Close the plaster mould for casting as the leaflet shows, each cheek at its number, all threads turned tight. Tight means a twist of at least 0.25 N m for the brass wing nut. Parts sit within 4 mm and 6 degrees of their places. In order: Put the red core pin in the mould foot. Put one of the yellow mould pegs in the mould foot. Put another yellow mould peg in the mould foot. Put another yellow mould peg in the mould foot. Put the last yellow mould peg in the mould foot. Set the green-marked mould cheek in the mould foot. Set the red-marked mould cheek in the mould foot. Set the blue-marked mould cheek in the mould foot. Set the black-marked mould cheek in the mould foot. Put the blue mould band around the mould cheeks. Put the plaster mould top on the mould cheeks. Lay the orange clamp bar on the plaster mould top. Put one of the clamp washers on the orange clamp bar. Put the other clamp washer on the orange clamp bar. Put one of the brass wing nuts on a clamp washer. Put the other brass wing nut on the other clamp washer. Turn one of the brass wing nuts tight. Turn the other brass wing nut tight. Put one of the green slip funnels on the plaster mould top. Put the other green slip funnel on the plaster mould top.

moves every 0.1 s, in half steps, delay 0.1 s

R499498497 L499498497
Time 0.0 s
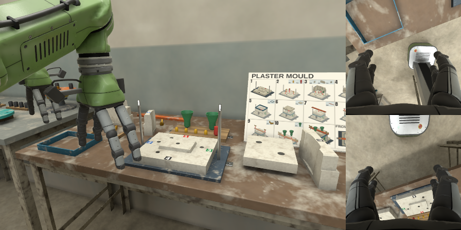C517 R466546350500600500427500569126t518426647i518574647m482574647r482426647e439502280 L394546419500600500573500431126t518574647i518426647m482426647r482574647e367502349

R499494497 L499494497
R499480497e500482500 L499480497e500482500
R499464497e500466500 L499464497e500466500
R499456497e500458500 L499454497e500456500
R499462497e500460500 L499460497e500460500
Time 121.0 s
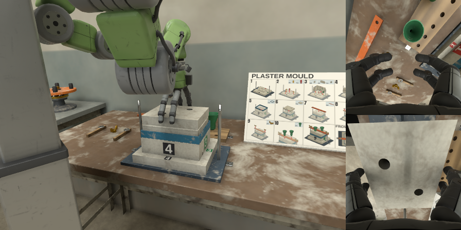C517 R503552424499600501538500593126t518408634i518595633m482594634r482406634e489507350 L500552495500600500517500402044t518530631i518470631m482470631r482530631e444493442

R499496497t500501501i500499500m500499500r500501500 L500500500
R499486497i500497501m500496502r500504502 L501508512500506500500
R498474499t500503503i500497502r500502501 L501520525500514500500
R498470499t500508506i500493505m500493505r500506504 L504536542500522500500
R500470500t500512508i500488508m500488508r500511508 L504548554500528500500
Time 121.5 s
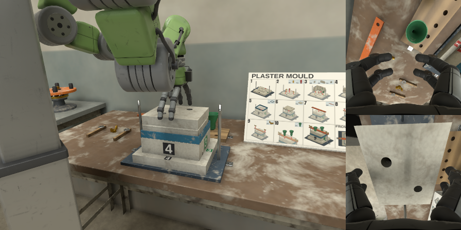C517 R503548424499600501538500593126t518411638i518590636m482590636r482408635e489505350 L501556500499600500508500400044t518530631i518470631m482470631r482530631e447495445

R500480500t500513508i500488508m500489508r500512508 L506558568501536498500
Rt500510506i500489507m500490507r500512508 L508566578501542498500
Rt500508503i500490505m500490505r500512506 L509568581501542498500
Rt500506501i500490503m500488503r500511504 L507566580503540499500
Rt500505501i500490502m500489502r500511502 L505558570504536497500
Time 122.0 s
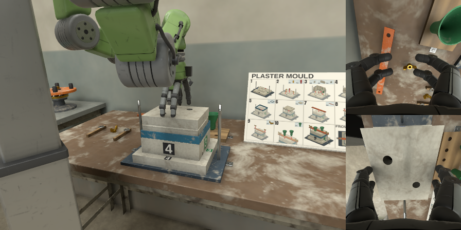C517 R503545424499600501538500593126t518428646i518573646m482573646r482426646e490504351 L503573520499600499474498404045t518530631i518470631m482470631r482530631e456499461

Ri500489501m500489501r500511501 L505548556504532497500
Rt500504500i500487500m500488500r500513500 L504534542503524499500
Rt500506500i500488500m500488500r500512500 L502522528503516499500
Rt500510500i500488500m500489500r500512500 L501510512
Rt500510500i500488500m500488500r500512500 L499504502
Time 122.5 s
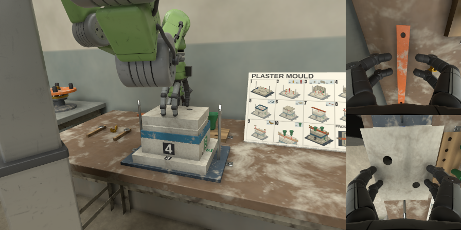C517 R503546424499600501538500593102t518437647i518555647m482555647r482445647e490504351 L504582530500600499456499410045t518530631i518470631m482470631r482530631e461498470

Rt500509500i500488500m500488500r500512500
Rt500508500i500488500m500488500r500512500
R499500497t500509500i500488500m500488500r500512500
Rt500509500i500488500m500488500r500512500
Rt500510500i500495500m500495500r500505500 L496498498
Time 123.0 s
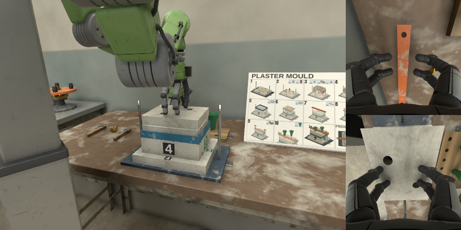C517 R503546424499600501538500593068t518452647i518536647m482537647r482463647e490504351 L504582530500600500456500410045t518530631i518470631m482470631r482530631e461498470

Rt500510500i500496500m500495500r500505500 L484500505
Rt500510500 L467504512
Rt500500499i500498500 L449510521
Rt500509498i500484496m500484496r500516496 L436512529
Rt500503500i500499500m500499500r500501500 L431512530
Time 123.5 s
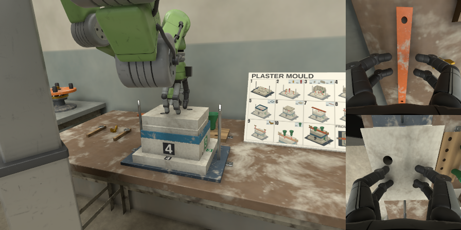C517 R503546424499600501538500593050t518463646i518529646m482529646r482471646e490504351 L495584535500600500456500410045t518530631i518470631m482470631r482530631e456499472

Rt500505501m500503501r500497501 L435514528
Rt500501501 L452522521
L474526512t500495500i500503500m500503500r500497500
L489530504t500493500i500505500m500505500r500495500
L496528498i500505500m500505500r500495500
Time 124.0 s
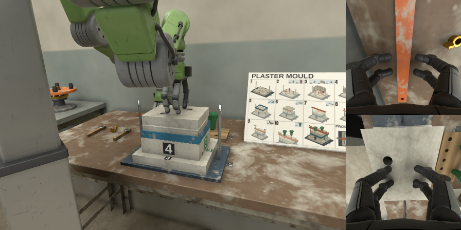C517 R503546424499600501538500593048t518468647i518532647m482531647r482469647e490504351 L484591540500600500456500410038t518526631i518472631m482472631r482528631e452500476

L499516497i500505500m500505500r500495500
Li500505500m500505500r500495500
Lt500499500i500505500m500505500r500495500
Lt500498500i500505500m500505500r500495500
Lt500497500i500500501m500500501r500499500
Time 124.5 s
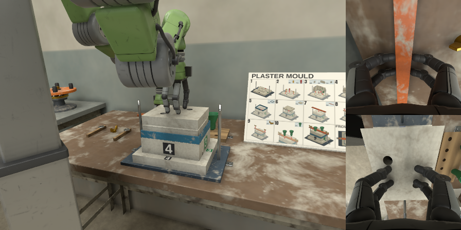C517 R503546424499600501538500593048t518468647i518532647m482531647r482469647e490504351 L484593540500600500456500410028t518522631i518478631m482478631r482522631e453500476

Lt500497500i500499500m500499500
R502498496 Lt500494496i500513494m500513494r500487494
R518496491500506500500 Lt500486492i500525486m500525486r500476486
R537494485500512500500 Lt500481487i500532477m500532477r500469478
R560484479500520500500e501482498 Lt500481488i500530479m500530479r500470479
R580472475500526500500 L500496496
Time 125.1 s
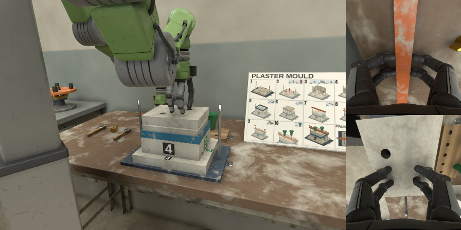C517 R510544422498600501545500589048t518468647i518532647m482531647r482469647e490503350 L484593540500600500456500410025t517521630i518480630m482480630r482520630e453500476

R597462472499530497500 L500482496
R608458472499532497500 L501466494
R613458472499534497500 L512448486
R615466471499534497500 L525440468
R619484468499532497500 L543432441e500512446
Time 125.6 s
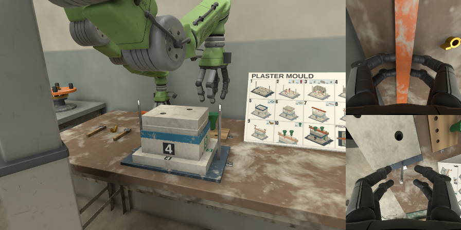C517 R538535416499600500569500572048t518468647i518532647m482531647r482469647e495496356 L486586537500600500456500410025t517521630i518480630m482480630r482520630e452500471

R618502465501532498500 L556428425e503508441
R615522459501532498500 L566426417500498500500
R608536454499532497500 L571428417500496500500
R598546439499532497500 L573426416500496500500
R587544425499532497500 L572428415498496499500
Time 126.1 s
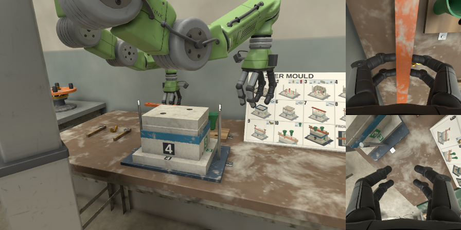C517 R568541404499600500587501550048t518468647i518532647m482531647r482469647e507499361 L503569516500600501458501409025t517521630i518480630m482480630r482520630e453500456

R567536406499532497500e518516482 L573430412e513486484
R551528394499532497500 L571436408498498499500
R538524385499532497500 L570438405
R534520383499532497500 L569440403
R531518394499528497500 L569438403
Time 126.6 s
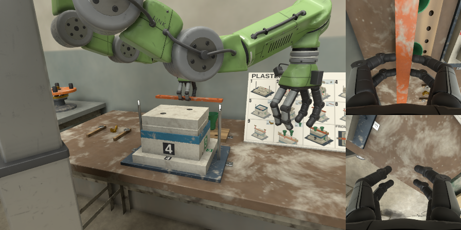C517 R582549377500600500597500522048t518468647i518532647m482531647r482469647e509503355 L521554492500600500459500409025t517521630i518480630m482480630r482520630e457495447

R528516413498524499500 L566436408
R524512438498518499500 L561440419
R515510461498512499500 L553448430
R505504480498506499500 L538462447
R499500493 L524472465
